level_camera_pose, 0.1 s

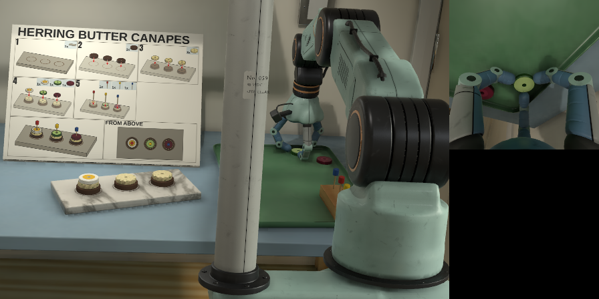R 213 598 1642, 0 100 9, -19 -9 98, 34, tips 0 -24 132, 22 12 133, -22 13 132. Base. Camera 604, 2 34 94, 100 -7 0
R553649660500600509481491598034t500500500i500500500m500500500 B500500500

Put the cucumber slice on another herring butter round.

R553649660500600509481491598025t500503500i494498500m505498500
